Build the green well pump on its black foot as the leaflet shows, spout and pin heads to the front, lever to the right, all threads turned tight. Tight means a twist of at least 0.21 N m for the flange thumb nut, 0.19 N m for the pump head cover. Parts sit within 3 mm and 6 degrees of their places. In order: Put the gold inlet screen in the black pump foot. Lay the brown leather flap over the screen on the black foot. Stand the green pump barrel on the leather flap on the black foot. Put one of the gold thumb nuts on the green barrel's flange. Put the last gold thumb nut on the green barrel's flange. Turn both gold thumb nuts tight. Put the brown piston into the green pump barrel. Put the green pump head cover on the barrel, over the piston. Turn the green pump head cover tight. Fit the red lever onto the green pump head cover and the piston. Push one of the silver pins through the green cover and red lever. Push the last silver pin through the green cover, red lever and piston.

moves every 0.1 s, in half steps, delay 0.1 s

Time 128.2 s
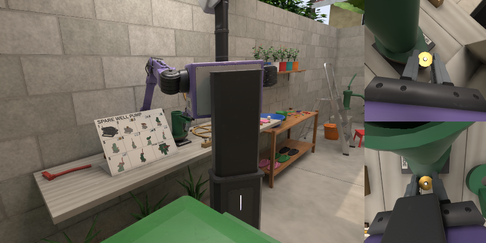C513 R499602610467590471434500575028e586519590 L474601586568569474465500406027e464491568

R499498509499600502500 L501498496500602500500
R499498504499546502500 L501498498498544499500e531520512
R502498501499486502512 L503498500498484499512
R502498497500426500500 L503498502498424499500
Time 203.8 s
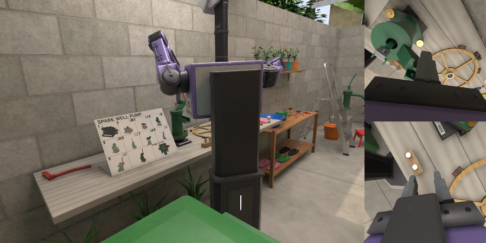C513 R545582589454587481463500593036e645498582 L492554617500600500519500598000e470458548

L517500493
L514500495
hold
hold
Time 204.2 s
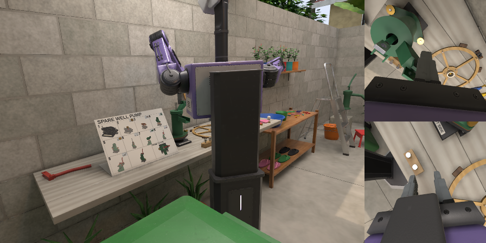C513 R545582589454587481463500593036e645498582 L494554616500600500519500598000e471457548

hold
hold
L504494501501496498500
L502486501501492498500
L499468504501486498500
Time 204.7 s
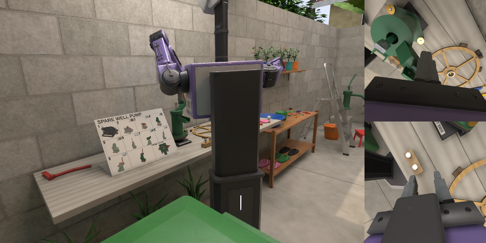C513 R545583589454587481463500593036e645498582 L494554617500600500519500598000e471457548

L493454507498480499500
L479444505498472499500
L463446500500466497500
L436464493501454498500
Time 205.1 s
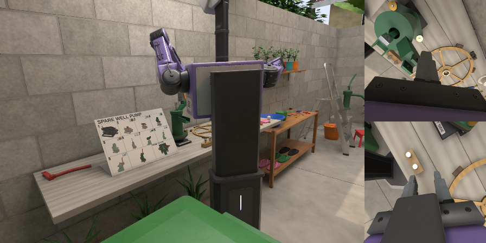C513 R546582589454587481463500593036e645498582 L493547617501600500507500600000e471455545

L408486483501444498540
L380514468500426497540
L360532455501410496529
L346542443501394496500
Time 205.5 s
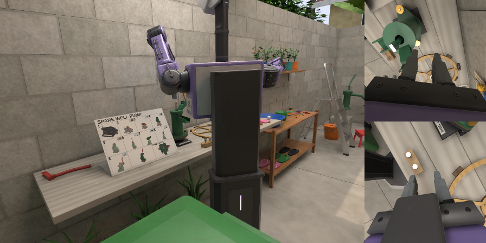C513 R546582589454587481463500593036e645498582 L479545615502600501475500597044e466452539

L343544434502384497500
L342542425502380497500
L344538419504382498500
L346536413504384498500
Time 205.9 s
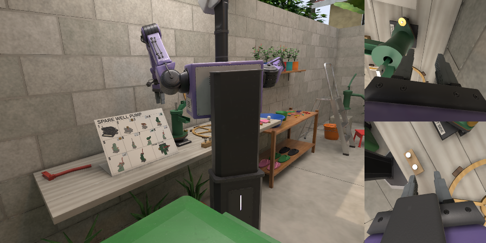C513 R546582589454587481463500593036e645498582 L454552604504600504423500564044e461450533

L345534408503388500500
L347534404503392500500
L349534401502396501500
L353536396503398502500
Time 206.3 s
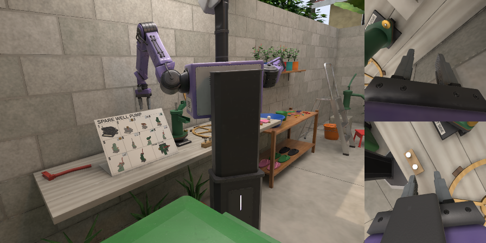C513 R546582589454587481463500593036e645498582 L430558590502600507400501508044e457449528

L354536395503400502500
L358536390503402502500
L357538387502402504500
L361540382502404504500
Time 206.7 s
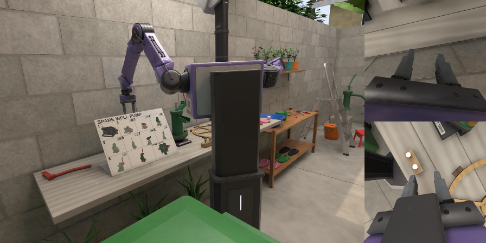C513 R546582589454587481463500593036e645498582 L407564574497600509411502455044e451452526

L365542380501404506500
L368546378501406506500
L371548375501406506500
L375550373501408506500
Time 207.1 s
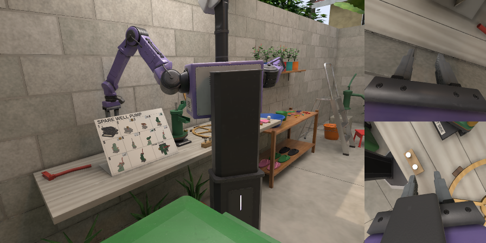C513 R546582589454587481463500593036e645498582 L386571555492599507446501416044e443457526

L377552369501408506500
L384556367499408504500
L388560365499408504500
L395566362498408506500
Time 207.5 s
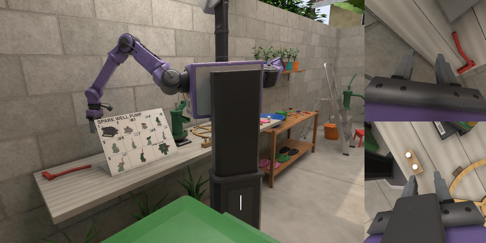C513 R546582589454587481463500593036e645498582 L367579534488599502494501400044e432468525

L399568363498410506500
L406574361496412505500
L413578364496418505500
L427584376498428503500
